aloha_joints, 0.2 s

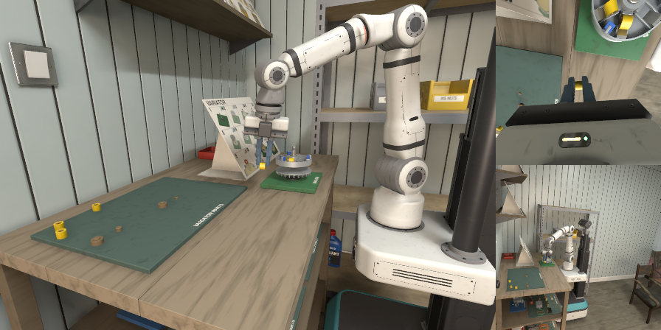R joints -36 3 110 -8 64 -63, 426 229 941, 13 -7 -99, -97 -23 -11, 14. Torso joints 306. Base. Camera 200 888 1117, 37 -89 -26, -93 -38 -2
[-0.627, 0.058, 1.916, -0.148, 1.109, -1.108, 0.12, 0.306, 0.000, 0.000, 0.000]

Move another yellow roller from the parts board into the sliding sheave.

[-0.656, -0.096, 2.020, -0.294, 1.114, -1.364, 0.11, 0.306, 0.000, 0.000, 0.000]
